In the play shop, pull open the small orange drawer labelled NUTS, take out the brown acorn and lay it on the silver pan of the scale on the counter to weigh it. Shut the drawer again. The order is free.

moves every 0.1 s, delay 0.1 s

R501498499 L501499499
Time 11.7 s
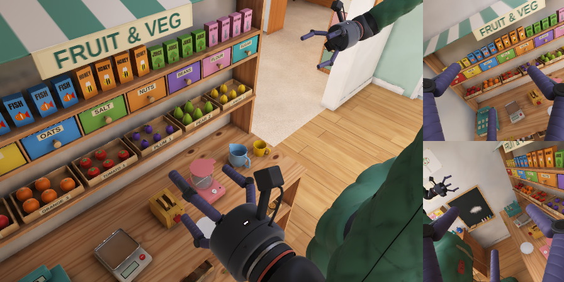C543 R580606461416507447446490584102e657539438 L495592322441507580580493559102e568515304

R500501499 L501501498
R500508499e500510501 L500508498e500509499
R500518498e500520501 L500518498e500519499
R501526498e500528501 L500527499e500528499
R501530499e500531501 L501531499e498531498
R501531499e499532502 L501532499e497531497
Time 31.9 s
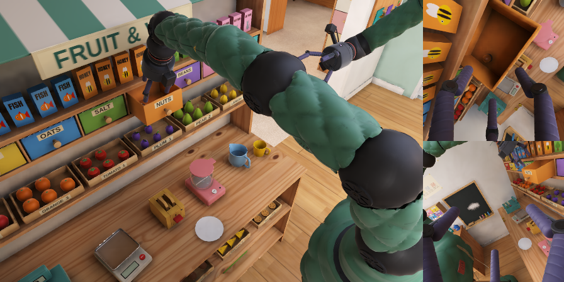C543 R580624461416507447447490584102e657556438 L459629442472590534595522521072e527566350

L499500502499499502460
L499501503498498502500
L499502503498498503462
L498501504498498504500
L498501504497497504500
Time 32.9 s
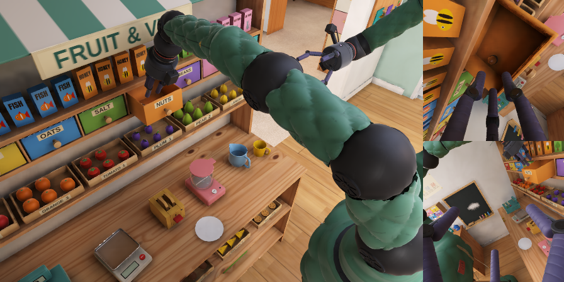C543 R580624461415507447447490584102e657556438 L457632447461589525591533525030e528570357

L488523506
L487526506
L487525506
L489524505
L490520504
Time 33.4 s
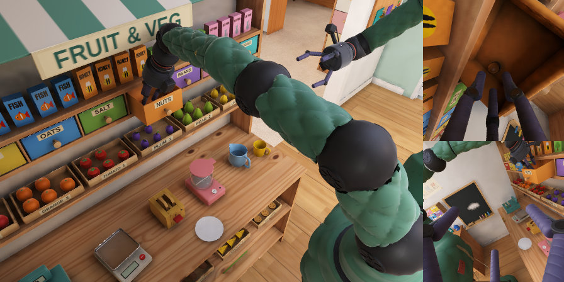C543 R580624461415507447447490584102e657556438 L452642450459588522590535526030e525577363

L491518503
L493515502
L495511501
L497507500
L498505499
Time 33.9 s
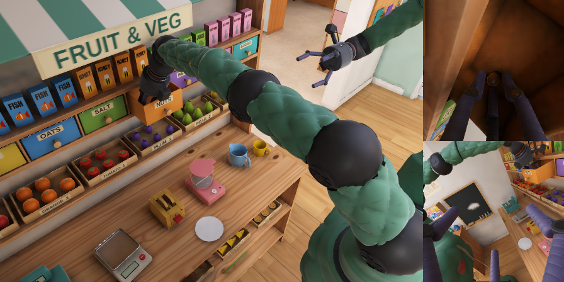C543 R580624461415507447447490584102e657556438 L449650452459588522590535526030e523583366

hold
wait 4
L501500498
hold
hold
L501500498500500500486
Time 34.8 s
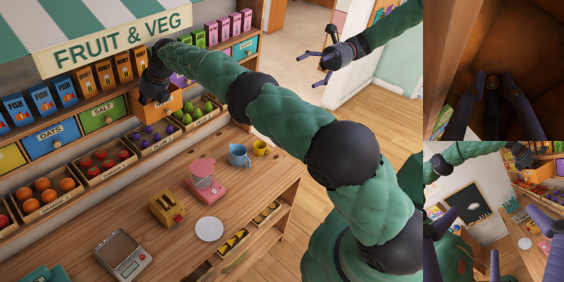C543 R580624461416507447447490584102e657556438 L448652452459588523590535526030e522584366

hold
hold
hold
hold
hold
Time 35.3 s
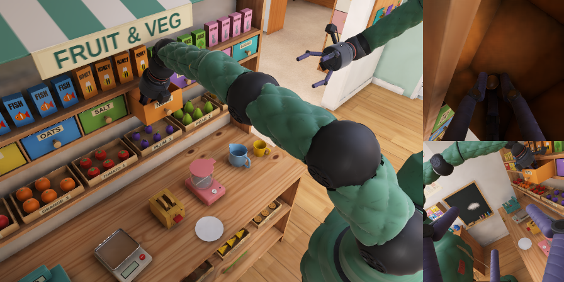C543 R580624461416507447447490584102e657556438 L448652452459588523590536526024e523584366

L500499498
L501495497
L503489496
L506483495500500500490
L509477493
